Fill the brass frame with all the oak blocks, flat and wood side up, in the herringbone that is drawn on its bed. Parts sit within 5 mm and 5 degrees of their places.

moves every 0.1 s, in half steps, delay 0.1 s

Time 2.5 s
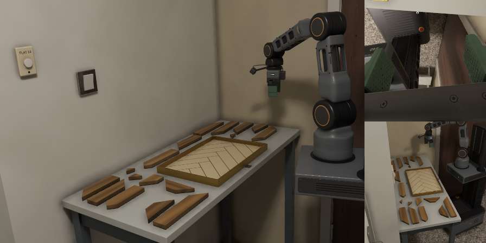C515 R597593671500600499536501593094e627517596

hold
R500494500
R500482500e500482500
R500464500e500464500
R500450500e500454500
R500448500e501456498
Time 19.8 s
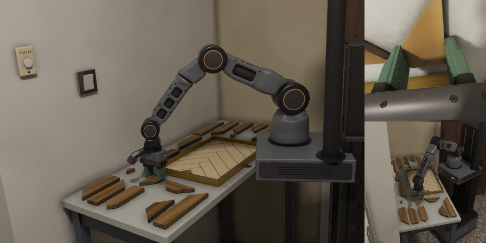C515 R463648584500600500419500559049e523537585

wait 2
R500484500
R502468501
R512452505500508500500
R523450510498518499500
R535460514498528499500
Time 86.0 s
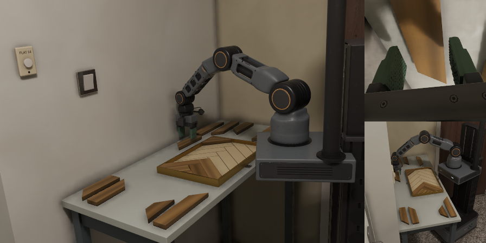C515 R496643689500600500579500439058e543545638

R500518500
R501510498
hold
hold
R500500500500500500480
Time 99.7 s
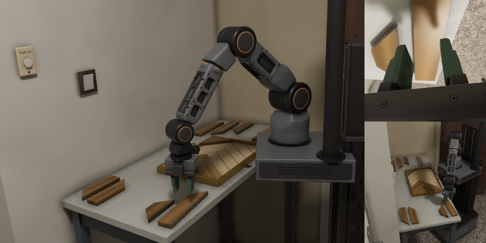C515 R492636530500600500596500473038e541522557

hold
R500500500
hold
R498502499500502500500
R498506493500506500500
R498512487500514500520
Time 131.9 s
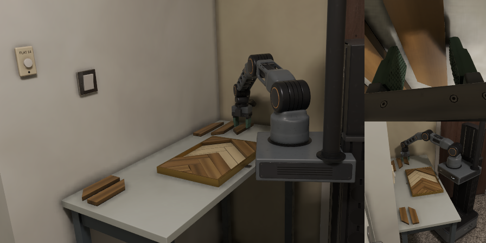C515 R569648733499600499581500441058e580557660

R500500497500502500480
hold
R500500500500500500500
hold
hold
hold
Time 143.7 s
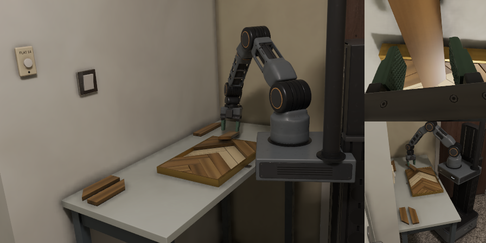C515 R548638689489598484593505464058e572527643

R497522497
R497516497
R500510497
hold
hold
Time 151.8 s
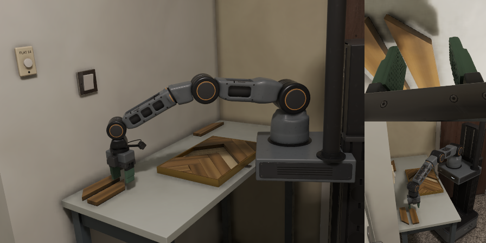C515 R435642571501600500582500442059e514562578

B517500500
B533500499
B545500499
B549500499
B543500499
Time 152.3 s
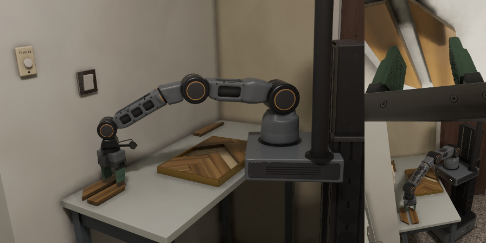C515 R424642573500600500582500442059e503562581

B530500499
B513500500
hold
hold
hold
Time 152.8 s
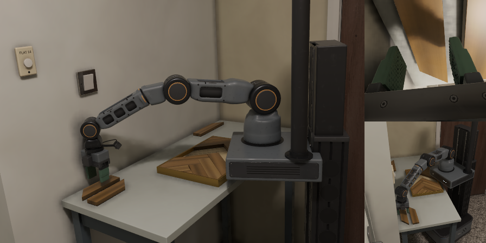C515 R411642576501600500581499442059e490562583

hold
hold
R500510497
R498522496500498500500
R500526497
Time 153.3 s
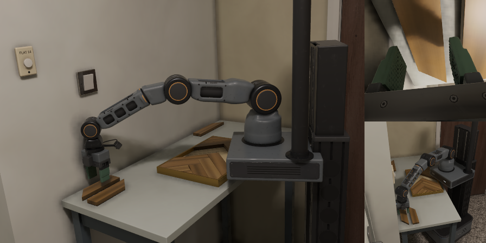C515 R411642576500600500581500442059e490563583

R501522498
R500518500
R500512500
R500506500
hold
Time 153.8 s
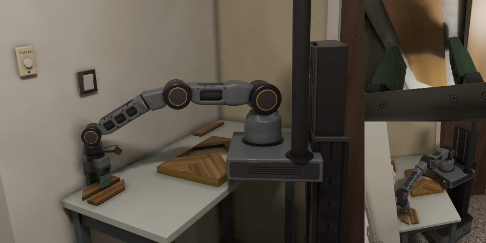C515 R411648576501600500582500443059e489567583

R500500500500500500480
hold
hold
hold
hold
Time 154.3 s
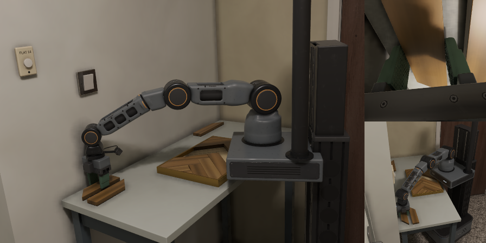C515 R411648576501600500582500443049e489567583

hold
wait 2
R500484500
R503468503
R516450512500504500500
R539444523500510500500
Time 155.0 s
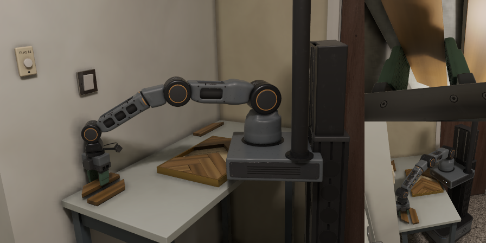C515 R412644576500600500582500443048e490564583

R564454539500516500500
R587472552500520500500
R599488559498522499500
R601494561500522497500
R601500561500524497500
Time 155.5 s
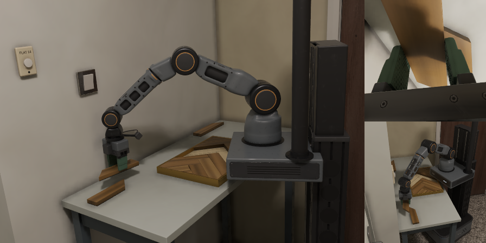C515 R431636588500600499572500430048e498538588

R602502559501524498500
R602500559500524500500
R601500561500524500500
R600500562500524497500
R601502561500524497500
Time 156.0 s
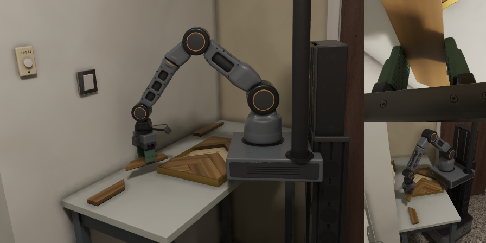C515 R457636604500600500555500416048e510522596

R599500559501522498500
R601500561501522498500
R601500561500524500500
R601500561500524500500
R601500561501524498500
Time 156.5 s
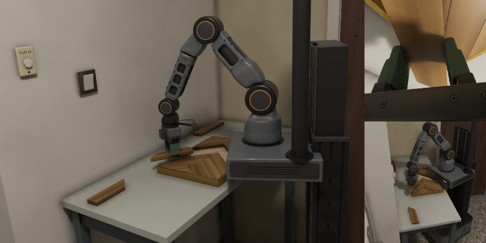C515 R483636620500600499536499407048e522513605

R598502561501522498500
R588506555500520497500
R574508546500518497500
R552514532501512498500
R530516521500506500500
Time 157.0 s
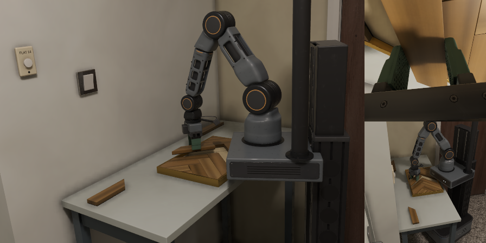C515 R505637634501600499518499402048e533510613

R511512509500502500500
hold
hold
hold
R499510502
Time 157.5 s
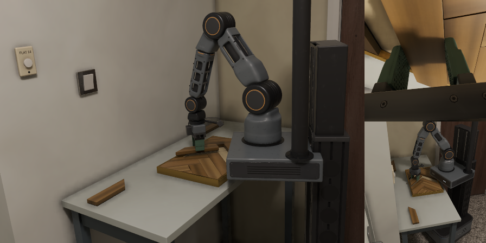C515 R507639636501600500517499401048e533510616

R500520500
R497522497
R494516495
R494510495
R498506499500500500510
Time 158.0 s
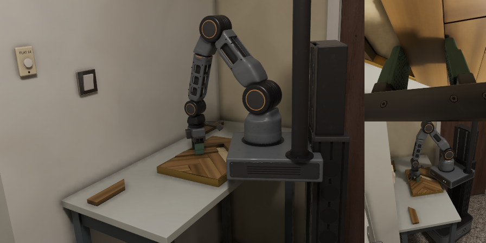C515 R507643635501600500517500401048e530513618

R500502500500500500507
hold
R500500500
hold
hold
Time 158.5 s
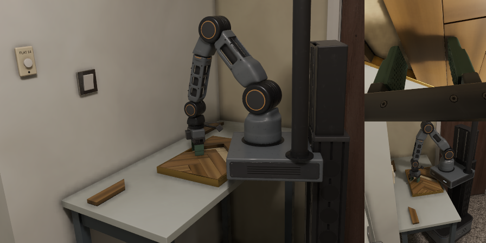C515 R506644635501600500517500401055e529514618

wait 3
R495488496
R488476490500498500503
R470472474500492500500
R450478457500486500500
R432486441500480500500
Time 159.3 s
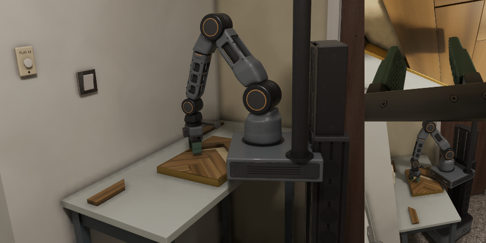C515 R502639631501600500520500402058e530511615

R421492432500478500500
R415496427500478500500
R414500425499478502500
R414500425499476502500
R414500425497476500500
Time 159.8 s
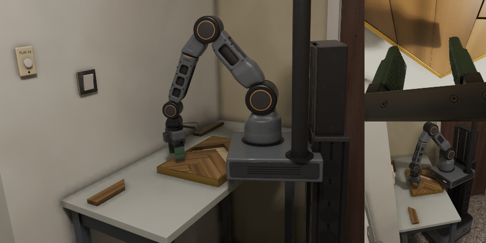C515 R482638613501600500539500408058e522513603

R414500425497476500500
R414500425499476502500
R417500425500478500500
R417500425500478500500
R415500427499476502500
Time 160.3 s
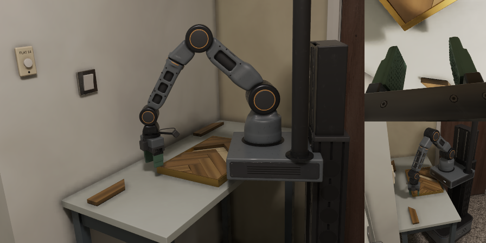C515 R460638593501600500557499418058e513520593

R412500427499476502500
R415500427499476502500
R415500427499478502500
R415502427499478502500
R418504429500478500500
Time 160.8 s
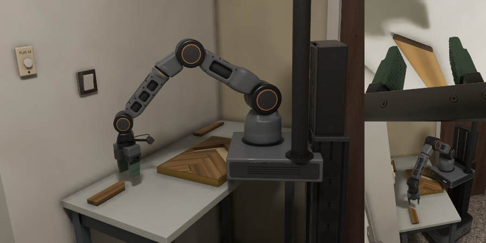C515 R438638574501600500573499432058e503531583

R427510437500480500500
R441514449499484502500
R462522467499490502500
R479524485499494502500
R491516495
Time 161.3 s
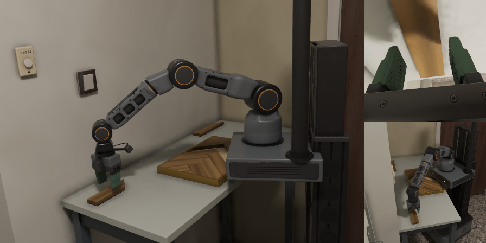C515 R424642560501600500582499443058e495548576

hold
hold
R502500501
R502502501
R500514500
R500524500
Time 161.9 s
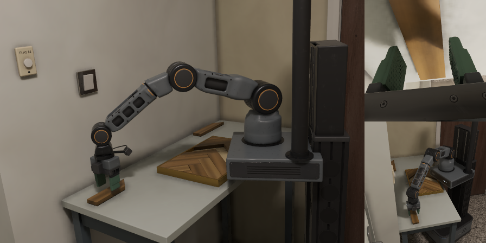C515 R423643560500600499583499444058e494550575

R500526500
R500520500
hold
R500504500
hold
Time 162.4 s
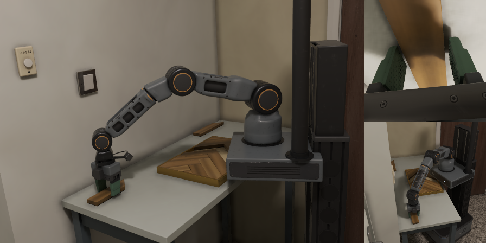C515 R423648560500600499583499444058e493553575

R500500500500500500480
hold
hold
hold
hold
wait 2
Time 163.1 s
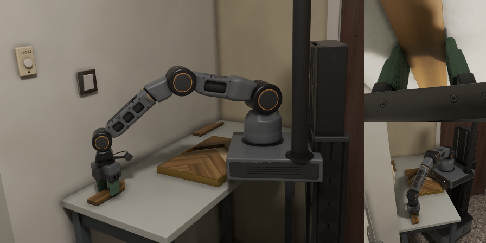C515 R423648560501600499583499444048e493553575

hold
R500484500
R503468503502498501500
R512452510502492501500
R526448522500484500500
R540456537498474499500
R550472546501466498500
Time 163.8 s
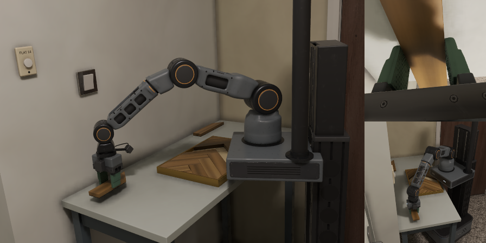C515 R426640562500600500586500449048e496545576

R553488551501462498500
R556494551500460500500
R558498552500460500500
R556498551501460498500
R556498551501462498500
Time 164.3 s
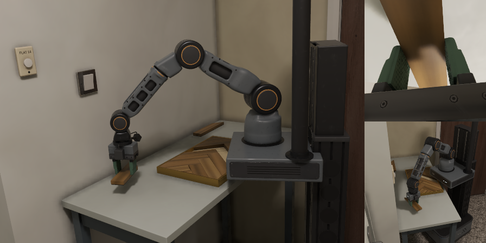C515 R439636575500600499598500480048e503531583

R556500551500462500500
R556500551500462500500
R556500551501460498500
R556500551501460498500
R558500552498460499500
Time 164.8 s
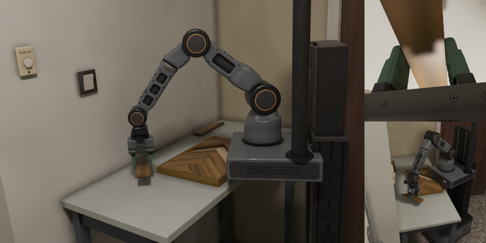C515 R454636589500600500599500515048e510522589

R556498551498462499500
R556498551500462500500
R556500551503460500500
R555500553501460498500
R555500553500460500500
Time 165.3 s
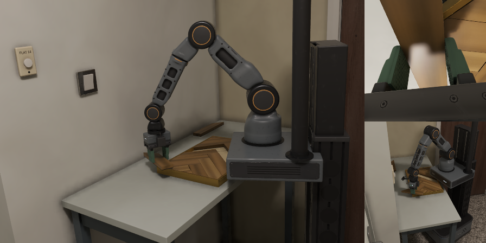C515 R468636602500600499588500548048e516516597

R556500551500462500500
R556500551500462500500
R556500551501460498500
R556498551501460498500
R556498551500460500500
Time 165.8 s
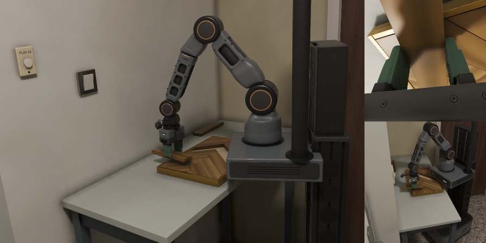C515 R482636616500600499565501576048e523513604

R556500551500460500500
R556500551501460498500
R556500551501462498500
R556500551500462500500
R558500552500460500500
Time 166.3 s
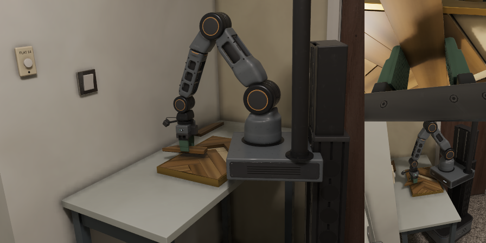C515 R497636629500600499535501594048e530510611

R556500551501460498500
R556500551501460498500
R553502551500462500500
R550506546500466500500
R541508538501470498500
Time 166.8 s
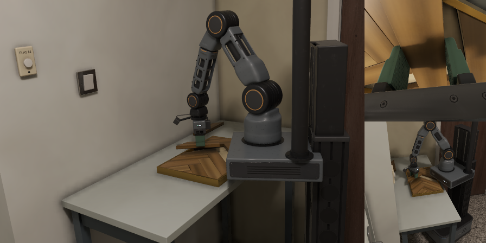C515 R511636643500600499500501600048e537509619

R529514525501478498500
R517516517500488500500
hold
R502504501
hold
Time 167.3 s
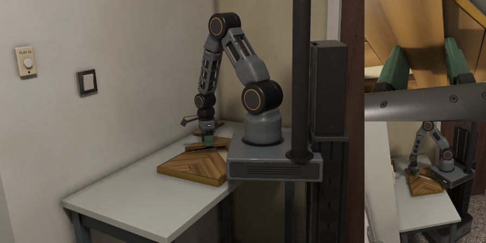C515 R518639650500600499484501599048e539511624

R500500500
hold
hold
R500500500487500497500
R497500500477500496500
R497504500480500499500
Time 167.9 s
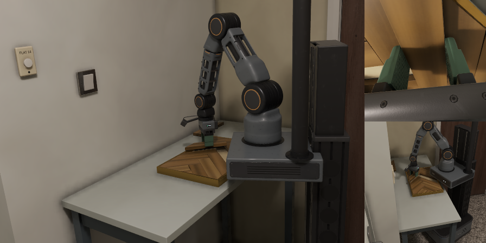C515 R518640649501600496484504599048e539512625

R498508499
R502508501
R500504506
R502500504503500500500
R502500501506500500500
